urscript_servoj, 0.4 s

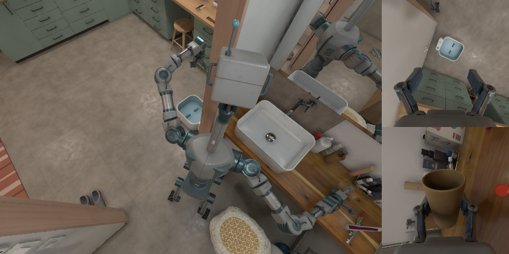R joints 113 126 -115 83 48 -3 -74, 252 -886 898, 72 -64 -27, -40 -6 -92, 58. L joints 137 38 -122 69 120 -97 24, 568 318 1106, 0 0 -100, 0 100 0, 96. Torso joints 271. Base. Camera -318 -24 2089, 41 17 -90, 43 -90 2
servoj([1.9725, 2.2007, -2.0138, 1.4546, 0.8351, -0.0565, -1.2930]) # right
rq_move(101) # right
servoj([2.3881, 0.6681, -2.1253, 1.2119, 2.0987, -1.6968, 0.4235]) # left
rq_move(0) # left
set_torso([0.271])
set_base([0.000, 0.000, 0.0000])

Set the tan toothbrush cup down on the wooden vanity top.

servoj([2.0471, 2.1280, -2.0737, 1.3192, 0.4502, 0.0211, -1.6092]) # right
rq_move(122) # right
servoj([2.3884, 0.6689, -2.1254, 1.2125, 2.0986, -1.6967, 0.4234]) # left
set_base([0.000, 0.000, -0.0002])
